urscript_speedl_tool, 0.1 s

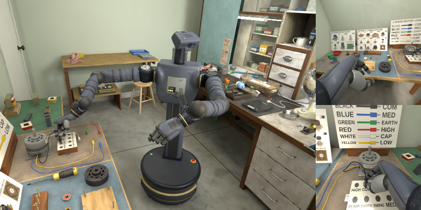R -488 653 911, 1 81 -58, -100 -4 -7, 0, tips 15 37 125, 16 58 126, 6 45 62, -10 43 56, -22 42 51. L 2 505 722, -52 82 25, 64 18 75, 8, tips 15 -30 125, 15 -62 125, 6 -44 74, -10 -40 66, -21 -39 60. Base. Camera 722, 2 43 90, 100 -4 0

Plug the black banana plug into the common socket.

speedl(in_tool([0.000, 0.000, 0.000, 0.00, 0.00, 0.00]), a=5) # right
rq_move(255) # right
set_thumb([0.000, 0.052, -0.031]) # right
set_index([0.010, -0.050, -0.030]) # right
set_middle([0.000, 0.000, 0.000]) # right
set_ring([0.000, 0.000, 0.000]) # right
set_little([0.000, 0.000, 0.000]) # right
speedl(in_tool([0.000, 0.000, 0.000, 0.00, 0.00, 0.00]), a=5) # left
rq_move(234) # left
set_thumb([0.000, 0.000, 0.000]) # left
set_index([0.000, 0.000, 0.000]) # left
set_middle([0.000, 0.000, 0.000]) # left
set_ring([0.000, 0.000, 0.000]) # left
set_little([0.000, 0.000, 0.000]) # left
set_base([0.000, 0.000, 0.00])
